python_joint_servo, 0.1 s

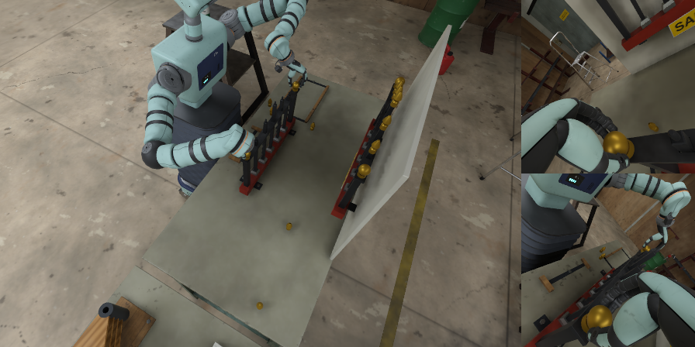R joints 59 73 -24 91 163 -124 -17, 447 -303 258, 0 0 -100, -14 99 0, 27, tips 13 19 105, 20 59 106, 5 59 105. L joints 115 55 -85 120 124 -123 164, 445 118 256, 0 0 -100, -82 -57 0, 27, tips 13 -19 105, 20 -59 106, 6 -59 106. Torso joints 264. Base. Camera 744 -801 1015, -23 49 -84, 88 48 4
right.servo_j([1.028, 1.268, -0.419, 1.583, 2.853, -2.164, -0.291])
right.gripper.move(0.027)
right.move_thumb(0.013, 0.019, 0.105)
right.move_index(0.020, 0.059, 0.106)
right.move_middle(0.005, 0.059, 0.105)
left.servo_j([2.006, 0.960, -1.481, 2.091, 2.165, -2.147, 2.855])
left.gripper.move(0.027)
left.move_thumb(0.013, -0.019, 0.105)
left.move_index(0.020, -0.059, 0.106)
left.move_middle(0.006, -0.059, 0.106)
torso.move(0.264)
base.move(0.000, 0.000, 0.000)

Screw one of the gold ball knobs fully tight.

right.servo_j([0.970, 1.281, -0.357, 1.633, 2.759, -2.071, -0.226])
right.gripper.move(0.012)
right.move_thumb(0.013, 0.024, 0.104)
right.move_index(0.020, 0.057, 0.106)
right.move_middle(0.005, 0.058, 0.105)
left.servo_j([1.936, 0.996, -1.404, 2.130, 2.086, -2.121, 2.716])
left.gripper.move(0.012)
left.move_thumb(0.014, -0.029, 0.103)
left.move_index(0.020, -0.055, 0.105)
left.move_middle(0.006, -0.055, 0.104)
